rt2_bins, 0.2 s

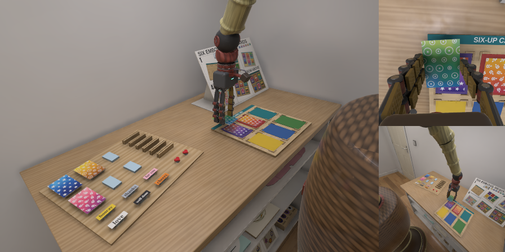R 587 -238 72, 0 1 -100, 2 -100 -1, 59. Base. Camera 119 435 489, 61 -62 -49, -73 -68 -5

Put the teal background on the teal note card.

0 119 90 127 128 127 123 147 128 128 128
